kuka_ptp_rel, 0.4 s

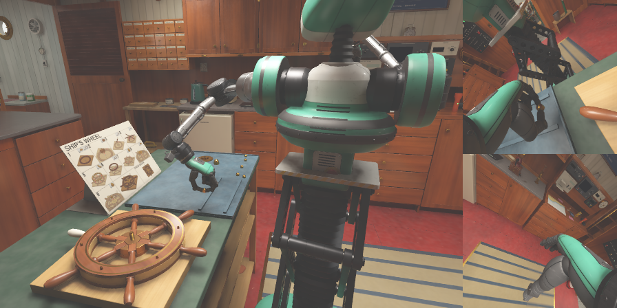R joints 91 0 -47 62 36 -101 41, 596 14 471, 0 0 -100, 100 0 0, 96, tips 15 -12 123, 21 106 124, 4 106 125, -13 107 122, -28 104 102. L joints 81 53 127 118 74 86 -60, -111 403 90, 1 -3 -100, -33 94 -3, 3, tips 18 -34 106, 18 -59 107, 7 -45 63, -10 -43 56, -22 -42 51. Torso joints 375. Base. Camera -876 -69 558, 85 40 -34, 42 -91 -2

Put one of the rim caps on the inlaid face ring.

R: PTP_REL {A1 0.10, A2 0.01, A3 0.05, A4 -0.01, A5 0.03, A6 -0.07, A7 -0.03}
L: PTP_REL {A1 1.15, A2 21.33, A3 -0.56, A4 -9.83, A5 -13.12, A6 -9.78, A7 -7.30}
L: GRIP(0.0)
SET_torso({t1 -0.8})
